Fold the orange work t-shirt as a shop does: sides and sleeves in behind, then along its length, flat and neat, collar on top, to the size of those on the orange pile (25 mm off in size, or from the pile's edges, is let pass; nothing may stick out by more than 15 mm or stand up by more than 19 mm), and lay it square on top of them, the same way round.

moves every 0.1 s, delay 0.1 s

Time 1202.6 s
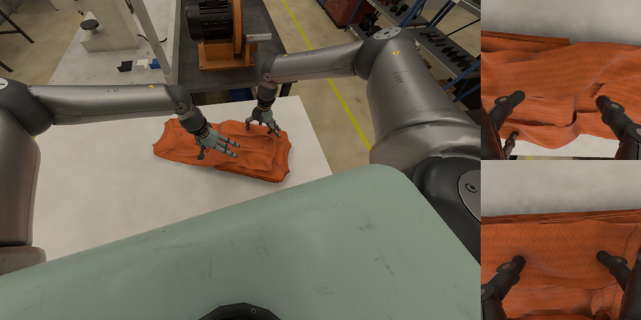C564 R526664371496600495598503478090t500445645i523598633m500553646r477603629e580553337 L472654340517598509404515524090t500554645i523399630m500447647r477397629e402550298

R500499489 L479499499498500498500
R501499489 L480500498498500498500
R500500489 L481500499499500498500
R501500489 L481500499499500498500
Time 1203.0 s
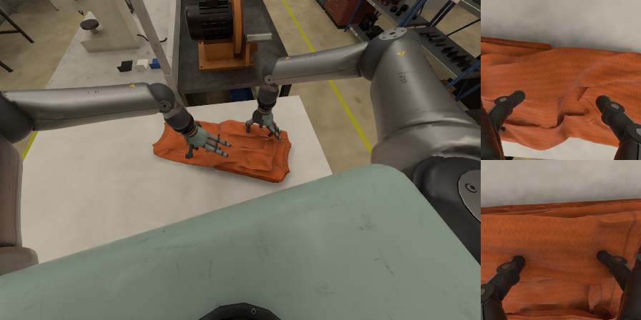C564 R526664367496600495598503478090t500445645i523598633m500553647r477603629e582552337 L463654339521598505405519523090t500554645i523399630m500447647r477397629e395550294

R501500488 L482500500499500498500
R500500489 L483500500499501498500
R500500489 L483500500499501498500
R501500490m500500499 L484500500498500499500e496497496
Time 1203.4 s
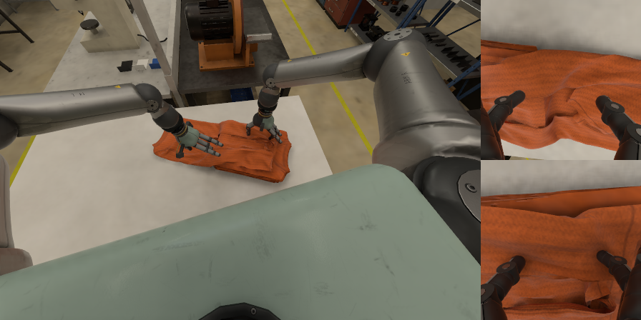C564 R526664363496600495598503478090t500445645i523598633m500553647r477603629e584553336 L455654340524597504405522523090t500554645i523399630m500447647r477397629e390551290

R501500491 L485501500499500499500
R500499492 L488501500499500499500
R500499493 L489502499499500499500
R500499496 L493500500
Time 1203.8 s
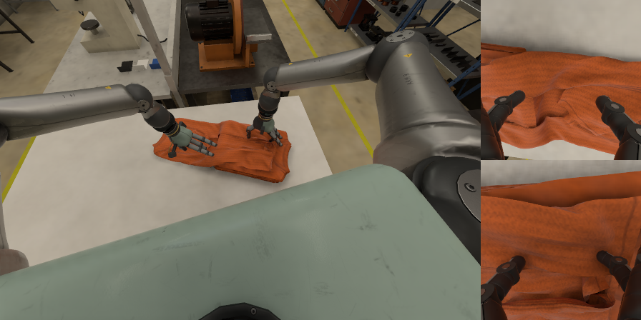C564 R526665359496600495598503478090t500445645i523598633m500553646r477603629e586553335 L449655340526597502406525523090t500554645i523399630m500447647r477397629e388550288

hold
L500499499
hold
R500498498 L500499499500500499500
R500492498501500498500 L502500498500500498500
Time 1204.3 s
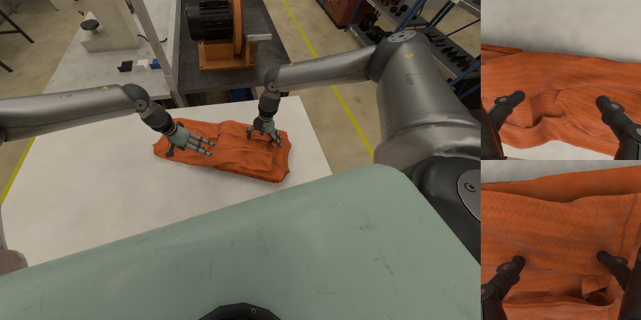C564 R526664359496600495598503478090t500445645i523598633m500553646r477603629e586553335 L447656340526596501406525523090t500554645i523399630m500447647r477397629e387551287

R500486498501500496500 L505501497499500496500
R501483496500500495500 L507502496499500495500
R502485495500500495500 L507503497499501494500
R503489494500500494500 L508503497499501494500
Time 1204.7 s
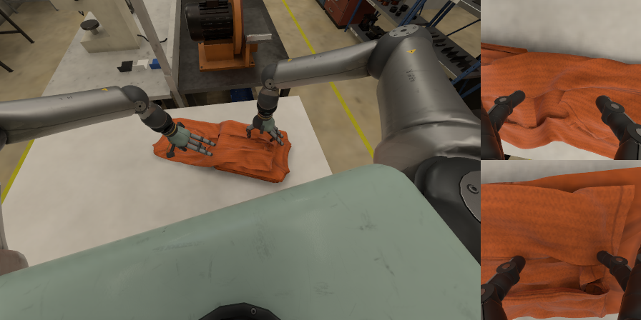C564 R527660358501600496598499478090t500445645i523598633m500553646r477603629e585550336 L449656340531595500407530523090t500554645i523399630m500447647r477397629e386552287

R504494492500500493500 L508504497499500493500
R506497489501500493500 L508505496498500493500
R507497487501500493500 L509506496498501492500
R508498486501500493500 L510507497499501492500
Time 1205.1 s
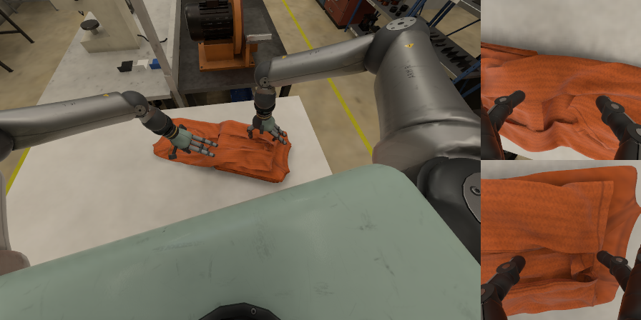C564 R529657355510599496597490478090t500445645i523598633m500553646r477603629e582548337 L452658338540591497411540522090t500554645i523399630m500447647r477397629e386556286

R509498486501500492500e487496504 L509508496499500492500
R509499488501500493500e487494503 L509507497499500493500
R508500491501500494500e487495503 L508508497498501493500e504511501
R507504493500500496500 L509508497498501492500e505510501
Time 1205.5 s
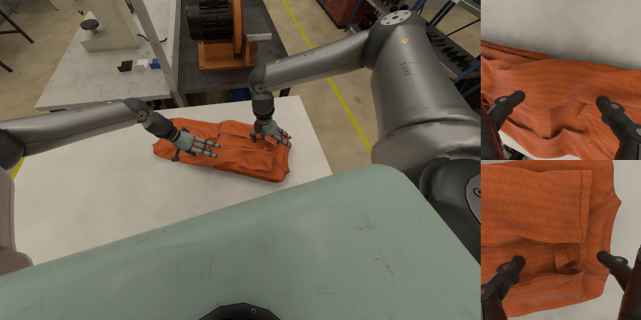C563 R533655350520598498595480478090t500445645i523598633m500553646r477603629e578545338 L457661337551586495416550522090t500554645i523399630m500447647r477397629e385560285

R507508496 L510510496499500493500e505512502
R507513497 L508512497499500494500
R506513498 L504511498499500495500
R505508498 L502512498
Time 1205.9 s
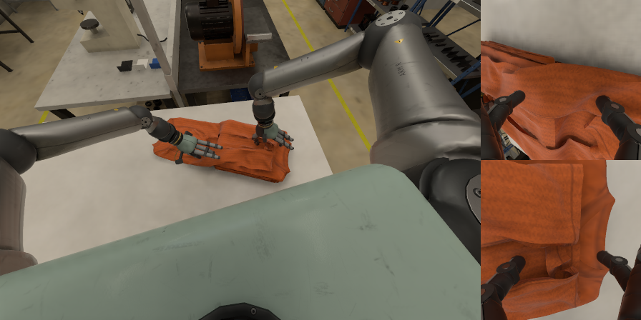C564 R536659348524597498595476478090t500445645i523598633m500553646r477603629e577547338 L461665337559580493422559521090t500554645i523399630m500447647r477397629e387565285

R506502498 L501512499
R508500497 L500507501
R509499498 L500502502
R510499498t500501500 L501500503
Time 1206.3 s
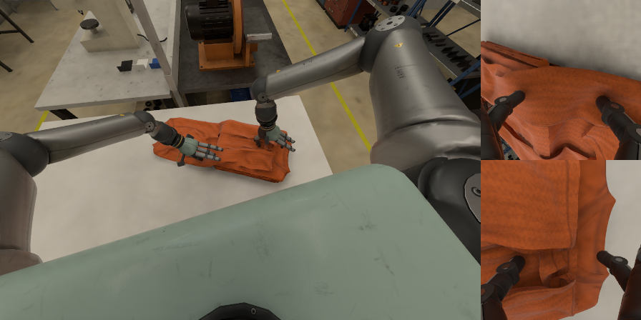C564 R539661347524597498595476478090t500445645i523598633m500553646r477603629e579548338 L461670337561579492424561521089t500554645i523399630m500447647r477397629e389569285

R510499498 L501499503
R511499498 L502499504t500501500
R511499497 L502499504
R511499497 L502499504
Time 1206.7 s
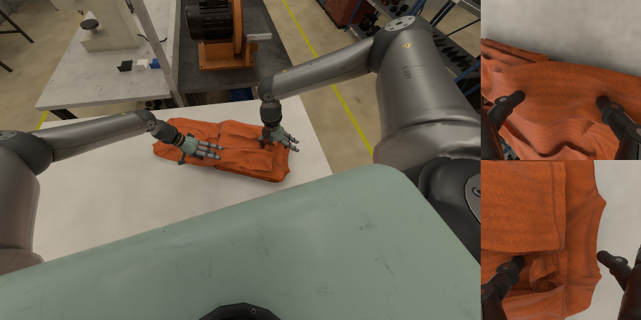C564 R543661347524597498595476478090t500445645i523598633m500553646r477603629e585548336 L462670339561579492424561521090t500554645i523399630m500447647r477397629e391569287

R511499498 L501499504
R511499498 L501499505
R512500498 L501499504
R511500498 L501499503
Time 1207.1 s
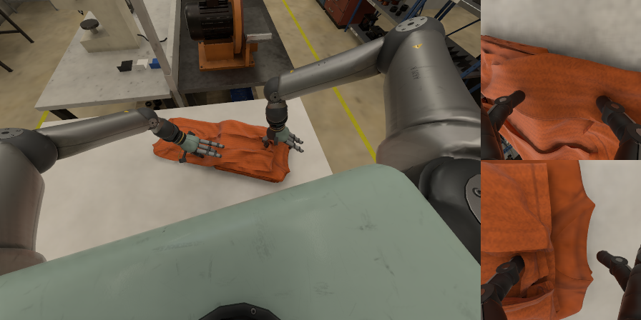C564 R548661346524597498595477478090t500445645i523598633m500553646r477603629e589547335 L462670341561579492424561521090t500555645i523399630m500447647r477397629e392569288

R511499498 L501498502
R510499498t500502500 L500493501t500500499
R509499498 L498487500
R508499498 L498483499
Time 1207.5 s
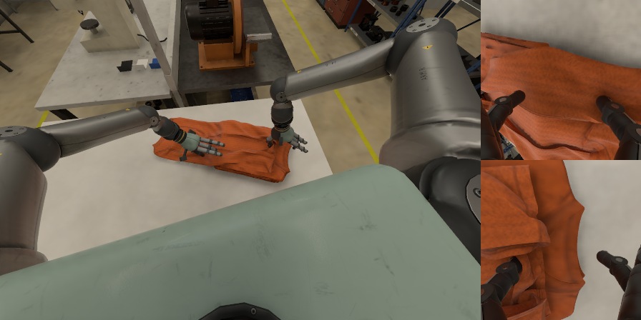C564 R552661346523597498595477478091t500444645i523598633m500553646r477603629e592547333 L462669343561579492424561521090t500555645i523399630m500447647r477397629e393569289

R507498498 L499481498
R505494499t500503500 L500480497
R502490499 L501479497500500501500t500500501
R500487499 L503480494500500502500
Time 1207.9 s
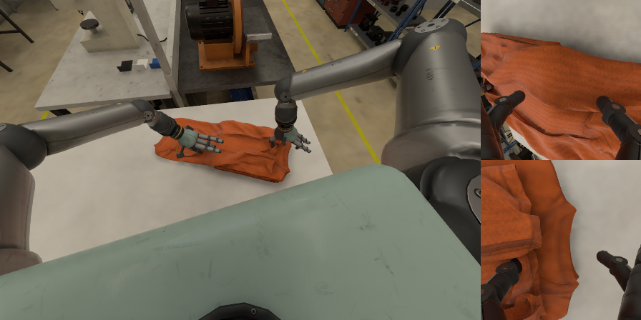C564 R555660346524597498595477478091t500444645i523598633m500553646r477603629e595547332 L462661342561579493424561521090t500554644i523399630m500447647r477397629e390564287

R500486500e497486501 L505480492500501502500
R499486501e498487501 L507480490500500502500
R497487502501500501500e499490500 L509482487500500502500
R495488504501500502500t500500501 L511482486500500502500
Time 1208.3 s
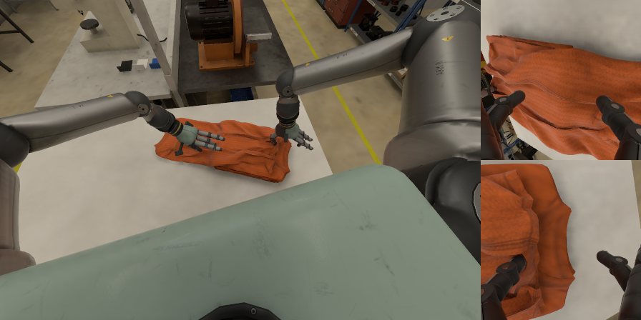C564 R555654347523597498595477478089t500446645i523598633m500553646r477603629e595541331 L464652339558581493421558521090t500555645i523399630m500447647r477397629e386559286

R493489507501500503500t500499500 L512483485500500502500
R491490509 L513485484500500502500
R490492510500500502500 L513487484500500502500e500490502
R489494510500499502500 L512489485500500502500e501493503
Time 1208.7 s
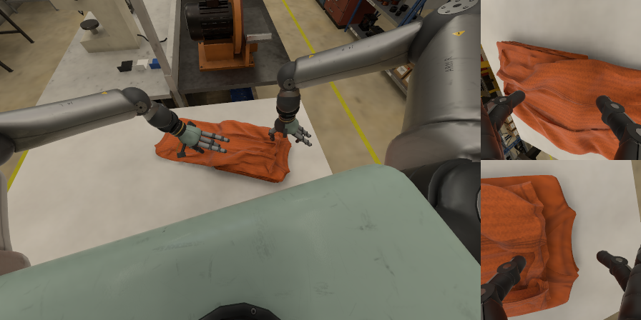C563 R551650350520598499595480478089t500446645i523598633m500553646r477603629e594539332 L470646333555583493420556521090t500555645i523399630m500447647r477397629e384555285

R490495509501499502500 L511491487e501498502
R494497504 L506495492e501499502
L502498496e501499501
L500499498
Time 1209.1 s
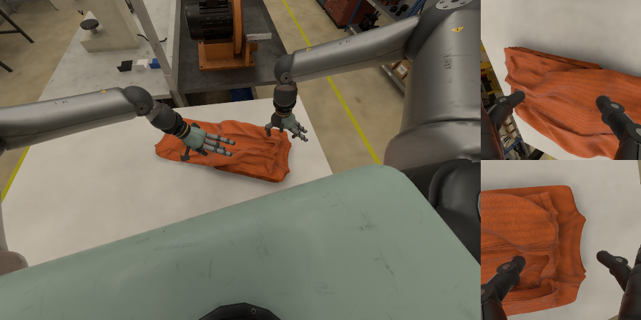C563 R548649354518598500596483478090t500446645i523598633m500553646r477603629e593538332 L473643329554584493419554521090t500555645i523399630m500447647r477397629e384554285

R500499499
hold
R498499499 B500500499
R495499499 B500500497
R493499500500499500500 B501499494
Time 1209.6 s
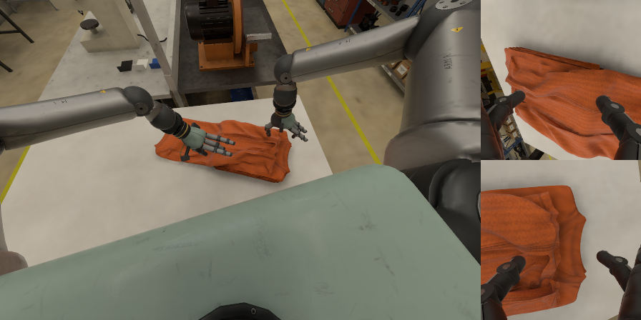C563 R548649354518598500596483478090t500446645i523598633m500553646r477603629e593538332 L473643329554584493419554521090t500555645i523399630m500447647r477397629e384554285

R491499500500498500500 B501498491
R489500500500498500500 B501498489
R487500500500498500500 B501498487
R484499501500497500500 B501497485
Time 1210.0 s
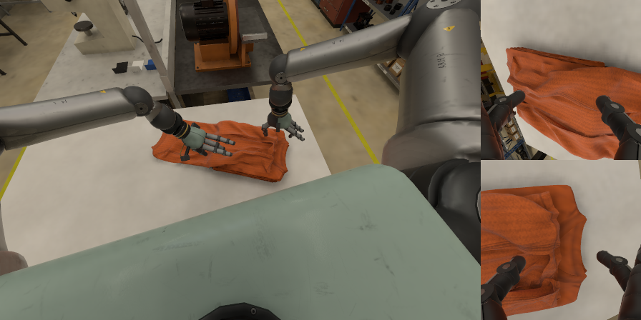C564 R544649354518598500596483480090t500446645i523598633m500553646r477603629e590539334 L473643329554584493419554521090t500555645i523399630m500447647r477397629e384554285

R482498501500496500500 B501497484
R480498500500496501500 B502497482
R479499500500496501500 B502496480
R477500500500496500500 B502496479
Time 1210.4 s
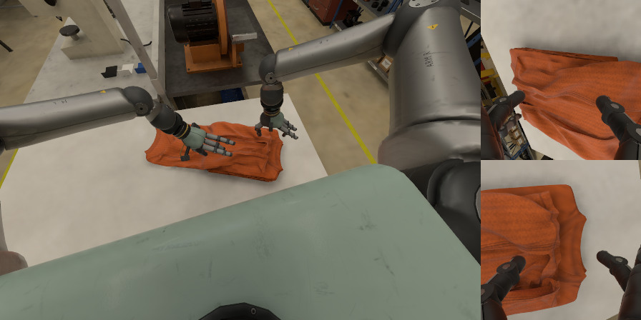C563 R537649355517598501597483485090t500446645i523598633m500553646r477603629e583539336 L473643329554584493419554521090t500555645i523399630m500447647r477397629e384554285

R476500499500496500500 B502496478
R476499499501496500500 B502496477
R476498499501495500500 B502496476
R476499498500495500500 B502496476
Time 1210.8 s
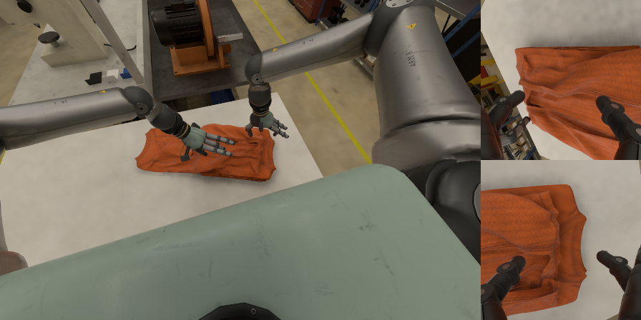C564 R526649355517598502598483491090t500446645i523598633m500553646r477603629e574539339 L473643329554584493419554521090t500555645i523399630m500447647r477397629e384554285

R475499498500496500500 B502496476
R476499498500496500500 B502496478
R476499497500495500500e476499502 B502496478
R478499496500495500500e476498501 B502496478
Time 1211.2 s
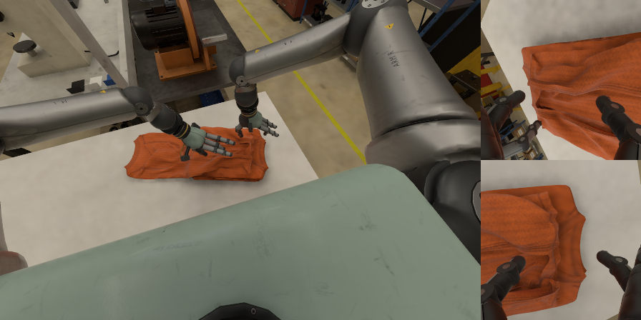C564 R514649355517598503598483499090t500446645i523598633m500553646r477603629e563540340 L474643329554584493419554521090t500555645i523399630m500447647r477397629e385554286

R479499496500496500500 B502496479
R480499496500497501500 B502496481
R482499497500497501500 B501497483
R484499497500497500500 B501497484
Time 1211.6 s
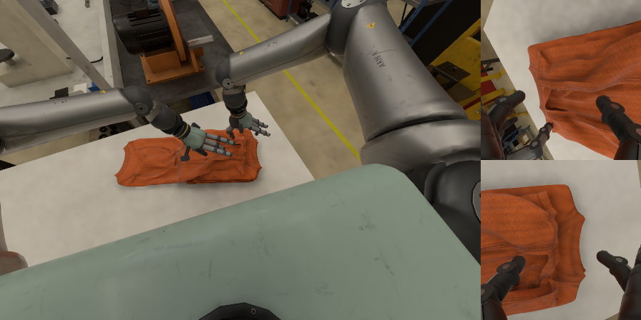C564 R506649354517598504598483504090t500446645i523598633m500553646r477603629e556540341 L474643329554584493419554521090t500555645i523399630m500447647r477397629e384554285

R486499496500497500500 B501497486
R488499496501498500500 B501498488
R491500497501498500500 B501499490
R493499498 B501499492
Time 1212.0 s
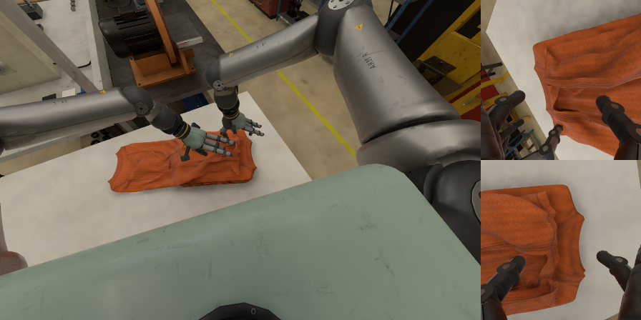C564 R500649353517598505598483508090t500446645i523598633m500553646r477603629e550540340 L474643329554584493419554521090t500555645i523399630m500447647r477397629e384554285

R495499498500499500500 B501499495
hold
hold
hold
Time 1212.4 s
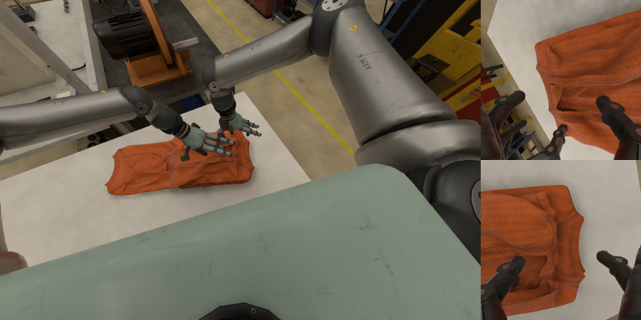C564 R498649353517598505598483510090t500446645i523598633m500553646r477603629e548540340 L474643329554584493419555521090t500555645i523399630m500447647r477397629e384554285

R500499501500500501500t500503500i500504496m500497500 L505499495500498503500t500498500m500502500
R499499504500500502500t500506500m500493500 L509499492500497505500t500494500m500506500
R499499505500500503500t500509500m500490500 L512499491500496506500t500491500m500509500
R499500505500500503500t500510500m500489500 L514500490500495507500t500490500m500511500
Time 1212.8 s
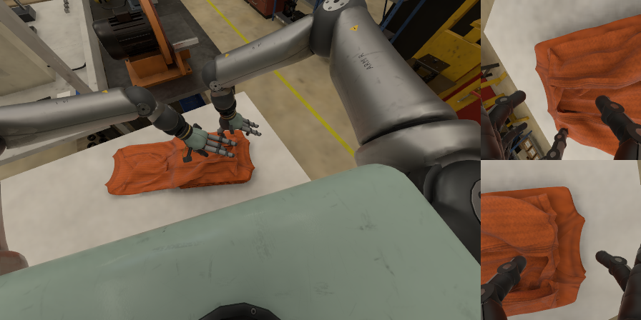C563 R497649354515599505598485510082t500449645i523598633m500549646r477603629e549540340 L476643327550586494416551518084t500552645i523399630m500450647r477397629e386553286

R499500506500499503500t500508500m500488500 L515500489500495508500t500492500m500511500
R498500506499499504500t500506500m500488500 L515500489499495509500t500494500m500512500
R498500506499500504500t500506500m500495500 L515501491499494509500t500495500m500511500
R499501506500500504500t500507500m500495500 L515502492500494509500t500494500m500505500
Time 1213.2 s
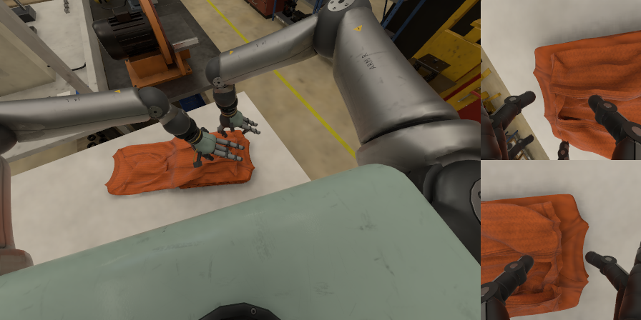C563 R496649357511599505599489511063t500457645i523598633m500537646r477603629e551541341 L481643323541591497410541512064t500544645i523399630m500462647r477397629e391552290

R499501506500500504500t500509500m500496500 L515503492500494510500t500492500m500504500
R499501506500500504500t500505500 L515503493500494510500t500500499
R499501506500499505500t500505500 L514504494499494510500t500496499i500500499m500509498r500502502
R498502505500499505500t500502500i500504496m500497500 L514505495499494510500t500498500i500499499m500501500r500499500
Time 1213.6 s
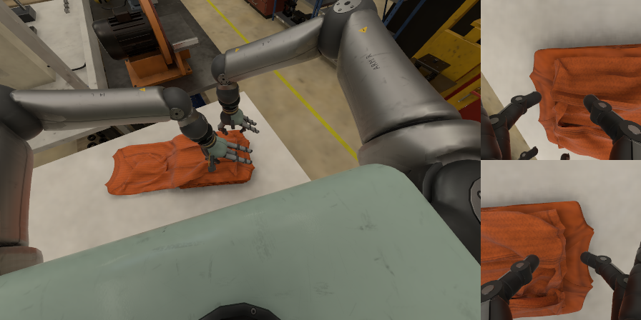C564 R495650360505600504599495511050t500464645i523598633m500532646r477603629e554542341 L487645320528596500404528503052t500538645i523399630m500468647r477397629e402551297

R499502505499500504500t500506499i500502498m500490498r500496503 L514506497500494510500t500495500
R499503505499500504500t500501500i500505496m500500501r500499500 L513506498500494509500t500499500m500499500
R499504504500500503500t500501500i500507494m500503501r500501499 L511506500500494509500t500495499i500499499m500508498r500502502
R499505503500500502500i500506494m500505501 L510507500499494509500t500497500i500497497m500499500r500499499
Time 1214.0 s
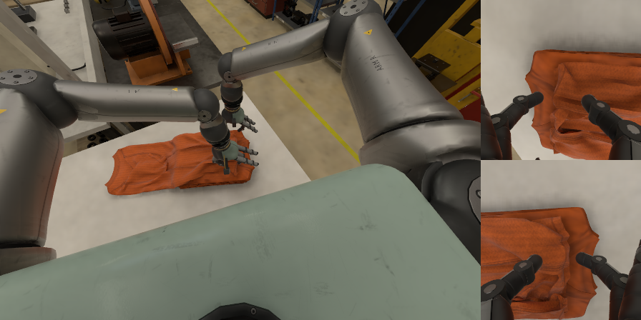C564 R494651363498600503599502511040t500468645i523598634m500526646r477600631e558543341 L492647319514599501401514494047t500535645i523400631m500470646r477398630e416551304

R500507504500500502500i500503497 L509510501499497509500t500498500r500499499
R501508503500500502500 L508513501500499508500e535502507
R501508502500500502500 L507516502500500508500
R501506502 L506516502500500507500
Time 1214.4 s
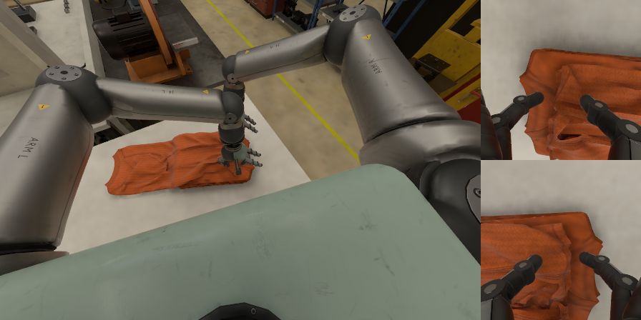C564 R494655364495600503599505512046t500467645i523603629m500531647r477603629e559545341 L496652320500600500401500489045t500533645i523400632m500470646r477399630e431551307

R500503501 L504510500
R499500499 L500502499500500501500
hold
hold
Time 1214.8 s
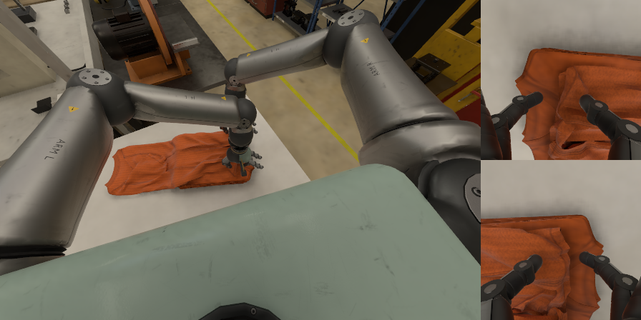C564 R494657365494600503599506512046t500467645i523603629m500531647r477603629e559547341 L497657321494600499401494489045t500533645i523400632m500470646r477399630e438553307

R499502499 L498501498
R499505500 L496504498
R499507500 L495507497
R499507500 L495507497
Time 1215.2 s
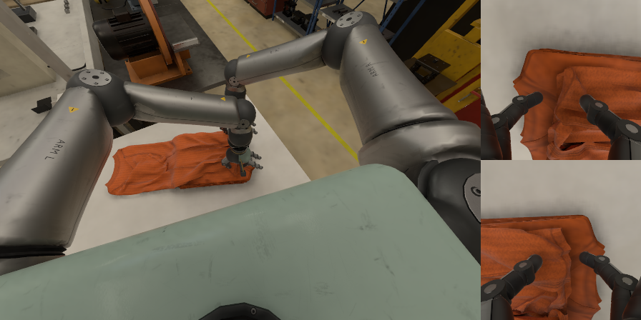C564 R494659366494600503599506512046t500467645i523603629m500531647r477603629e558548341 L496658321494600499401494489045t500533645i523400632m500470646r477399630e437555307

R499508499 L496508498
R499507499 L497508498
R500508499 L499508498
R500508498 L500508499
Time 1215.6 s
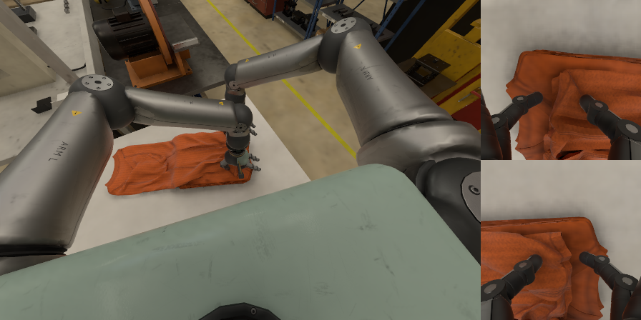C564 R494662366494600503599506511046t500467645i523603629m500531647r477603629e557550341 L495662320494600499401494489045t500533645i523400632m500470646r477399630e437556307

R500507498 L500508499
R500505499 L499506499
R500504499 L499503499
R500503499500500500500
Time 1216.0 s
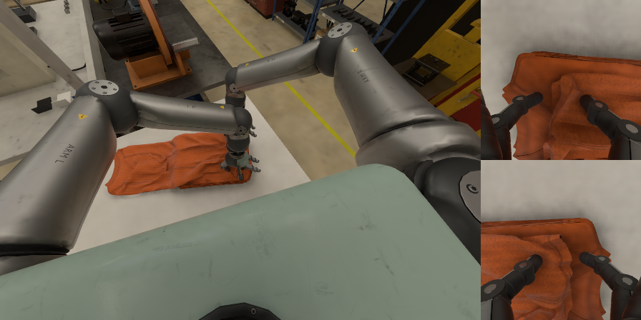C563 R494665366493600503599506512045t500468645i523603629m500531647r477603629e557552341 L495665321494600499401494489045t500533645i523400632m500470646r477399630e437559307

hold
Rt500499501 Lm500499501
Lm500498501
R500502498t500501501m500498500 Lt500499500i500497497m500501500
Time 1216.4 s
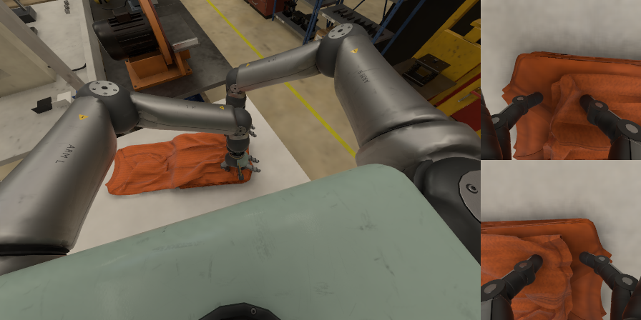C563 R494665366492600503599507512045t500468645i523603629m500531647r477603629e557552341 L495665321494600499401494489045t500533645i523400632m500470646r477399630e437559307

R499501498500500500500t500504500m500495500 L498500499t500495500m500504500
R498501498500500501500t500505500 L496500499m500505500
R498501498t500505500m500495500 L495500499
R497501498500500500500t500504500m500495500 L496500499500500501500t500495500m500504500
R497501498500500500500t500504500m500495500 L496500498t500495500m500504500
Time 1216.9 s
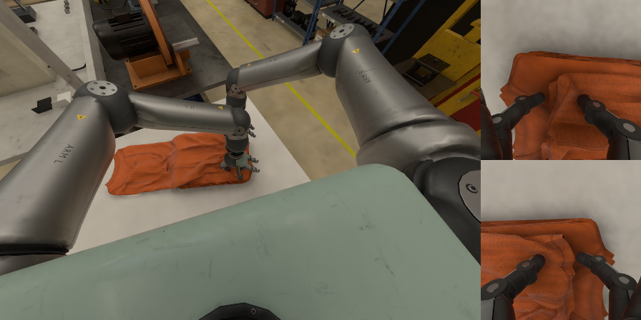C563 R493665366491600503599509512036t500472645i523603629m500526647r477603629e558552341 L494665321494600499401494489037t500529645i523401632m500474646r477399630e436559307

R497501498500500501500t500504500m500495500 L496500498500500501500m500504500
R497501498t500504501m500495500 L496500499500500502500t500496500m500504500
R497501498500500501500t500504501m500495500 L496500499t500496500m500504500
R497501498500500501500t500504501m500495500 L496500499500500502500t500496500m500504500
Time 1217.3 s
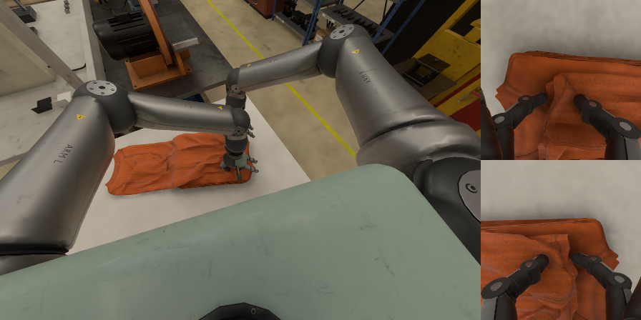C563 R492665366489599503599511512025t500477644i523603629m500520647r477603629e558553341 L493665320492600499401492489029t500524645i523401632m500477646r477399630e437559307

R497501498499500502500t500504500m500495500 L495500499t500496500
R497501499499500502500t500505500m500495500 L496500498500500502500t500496500m500504500
R498501499500500502500t500504500m500495500 L496500499500500503500t500496501m500503501
R497501498500500502500t500504501m500495500 L496500499499500503500t500496501m500503501
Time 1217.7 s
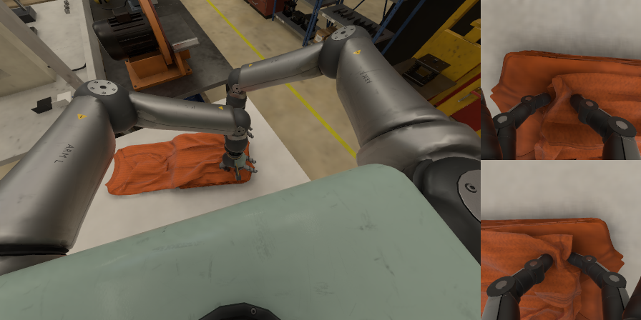C563 R490665366486599502598514512016t500482645i523603629m500515647r477603629e559553341 L492665320490600499401490489022t500520644i523401632m500480646r477399630e437558307

R497501498500500502500t500504501m500494500 L496500499499500503500t500496500m500503500
R497500498t500504500m500494499 L496500498500500504500t500495500m500504500
R497500498t500505500m500493499 L496500498500500504500t500494500m500504500
Rt500505500m500493499 Lm500504501
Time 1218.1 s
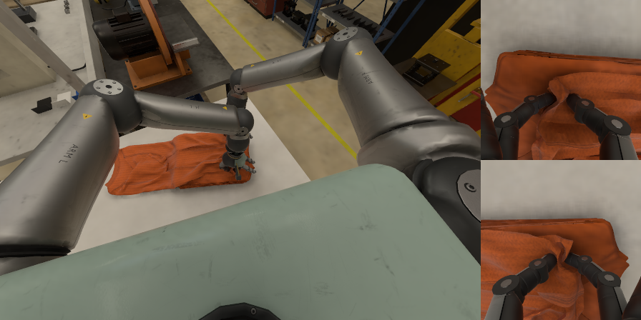C563 R489665366483599502598517512006t500486645i523603629m500510647r477603629e560554341 L491665320485599498402485489014t500515645i523401632m500484646r477399630e440558307

Lt500495500m500504501
Rt500501500m500498499 L498500499t500494500m500504501
R499501498t500506498i500498502m500489496r500498502 Lt500494500m500505500
Rt500511495i500494505m500482491r500495505 Lt500494500m500506500
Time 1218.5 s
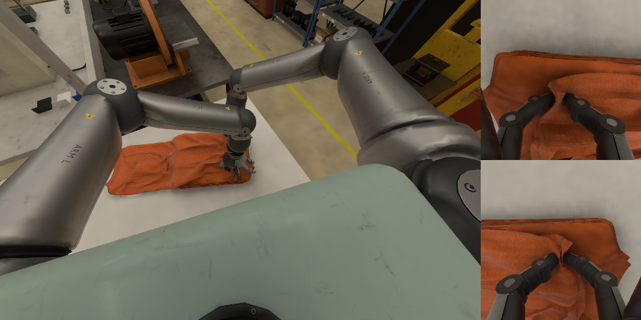C563 R489665366483599502598517512003t500488645i523603629m500509648r477603629e560554341 L490665320484599498402484489005t500510645i523401632m500488647r477399630e441558308

Rt500514494m500477489r500494505 Lt500493499m500507499
Ri500494505m500478489r500494505 Lt500498499m500507499
Ri500494505r500494505 Lt500494497i500497497m500508497r500499499
Ri500494505r500494505 Lt500489495i500499499m500515493r500501501
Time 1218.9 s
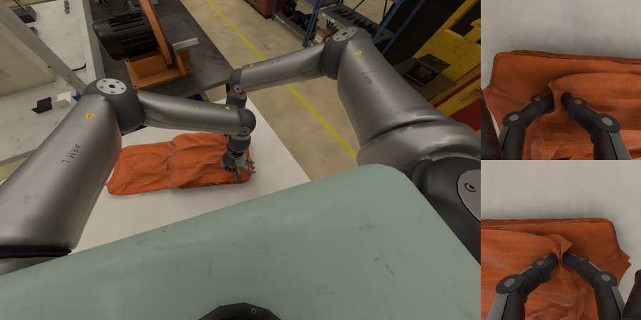C563 R489665366483599502598517512001t500489645i523597633m500508647r477597634e560554341 L490665320484599498402484489001t500508647i523401632m500489648r477399630e441558308

Ri500493505r500493505 Lt500484492i500503502m500521489r500505504
R499497499i500493504 L499497499t500483492i500505504m500522489r500507506
R499492499499500500500i500495504 L498492498500500499500i500505504r500507506
R498487499i500494503r500496503 L498488498500500498500i500504503r500506505e493487501
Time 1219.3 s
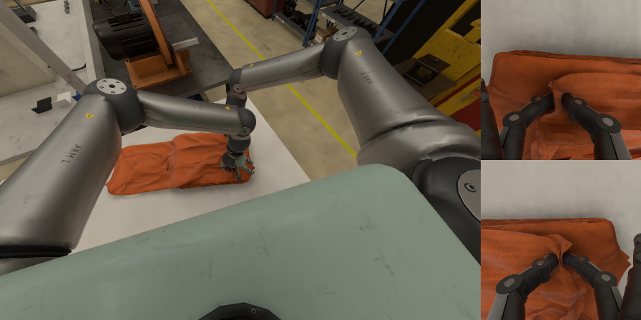C563 R489664366483599502598516512001t500489645i523589639m500508647r477591639e560553341 L490665320483599498402483489000t500508646i523406636m500490647r477403634e441558308

R498484499i500494503r500496503 L498485498501500498500r500505504e497478502
R498482498499500500500i500496502r500497502 L498483498501500498500i500502501r500504503e495478501
R498481498499500501500i500496502r500501500 L498483497500500497500i500502501
R496482498i500496502 L497483498500500497500
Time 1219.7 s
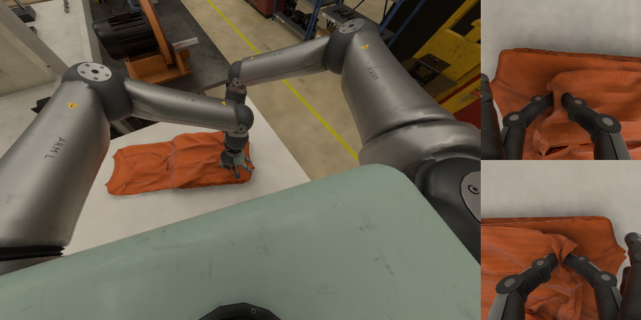C564 R488657365483598500598517512001t500489645i523583643m500508647r477586642e562549341 L489658320487599499402487489000t500508646i523411640m500490647r477410640e437549308

R495481499499500502500 L495482498500500497500i500503502
R494480499499500503500i500497501r500499500 L495480498500500497500i500504503e484483499
R494480498500500503500r500497502 L494481498500500497500i500504502e486477498
R493479497500500503500r500496502 L493480498500500496500i500501500e485477496
